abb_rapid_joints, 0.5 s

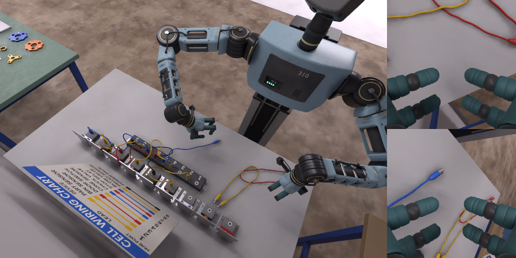R joints 80 69 -104 111 122 -71 -96, 319 -189 132, -42 52 -74, -41 62 67, 25, tips 19 -20 109, 19 21 109, -19 21 109, -19 -21 109. L joints 50 49 -58 120 68 -102 30, 401 179 155, -1 0 -100, -86 51 1, 25, tips 19 21 109, 19 -20 109, -19 -21 109, -19 20 109. Torso joints 771. Base. Camera 806 -30 930, -49 -24 -84, -52 85 6
T_ROB_R: MoveAbsJ [79.6,69.3,-104.2,111.3,122.2,-70.8,-96.0], vmax, fine, tool0;
T_ROB_R: g_MoveTo 25.1;
T_ROB_R: Set_thumb [18.6,-20.5,109.1];
T_ROB_R: Set_index [18.6,20.8,109.0];
T_ROB_R: Set_middle [-18.6,20.8,109.0];
T_ROB_R: Set_ring [-18.6,-20.8,109.1];
T_ROB_L: MoveAbsJ [50.0,49.1,-57.6,119.6,68.2,-102.2,30.0], vmax, fine, tool0;
T_ROB_L: g_MoveTo 25.2;
T_ROB_L: Set_thumb [18.6,20.9,109.0];
T_ROB_L: Set_index [18.6,-20.4,108.8];
T_ROB_L: Set_middle [-18.6,-20.6,108.8];
T_ROB_L: Set_ring [-18.6,20.2,108.5];
Set_torso [770.6];
Set_base [0.0,0.0,0.0];

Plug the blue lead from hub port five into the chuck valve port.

T_ROB_R: MoveAbsJ [78.4,64.8,-102.6,115.2,109.6,-73.5,-120.4], vmax, fine, tool0;
T_ROB_R: g_MoveTo 25.4;
T_ROB_R: Set_thumb [18.5,-20.7,108.7];
T_ROB_R: Set_index [18.6,21.1,109.1];
T_ROB_R: Set_middle [-18.6,21.2,109.2];
T_ROB_R: Set_ring [-18.6,-21.1,109.3];
T_ROB_L: MoveAbsJ [49.9,49.0,-57.7,119.6,68.2,-102.1,30.1], vmax, fine, tool0;
T_ROB_L: g_MoveTo 24.8;
T_ROB_L: Set_thumb [18.6,20.4,108.9];
T_ROB_L: Set_index [18.6,-20.6,108.9];
T_ROB_L: Set_middle [-18.6,-21.2,109.1];
T_ROB_L: Set_ring [-18.6,20.4,108.6];
Set_base [0.0,0.1,0.0];
